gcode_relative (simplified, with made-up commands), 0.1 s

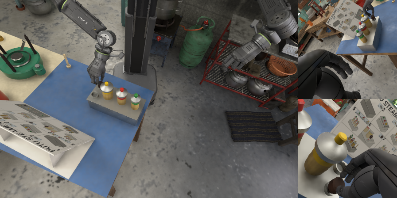R 555 -211 140, 0 0 -100, 87 -49 0, 13, tips 13 25 105, 20 51 105, 5 51 105, -8 33 55, -18 33 50. L 605 320 347, 0 0 -100, -42 91 0, 32, tips 13 -17 105, 20 -62 105, 5 -62 105, -8 -34 56, -18 -33 50. Base. Camera 1053 -87 805, -52 14 -84, 4 99 14

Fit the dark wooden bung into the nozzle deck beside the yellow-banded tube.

T1 G91 G1 X0.0 Y0.0 Z0.0 A0.0 B0.0 C0.0 S4.3
T1 M100 (thumb) 0.0 1.6 0.0
T1 M100 (index) 0.0 -1.5 0.0
T1 M100 (middle) 0.0 -1.5 0.0
T2 G91 G1 X0.0 Y0.0 Z0.0 A0.0 B0.0 C0.0 S32.1
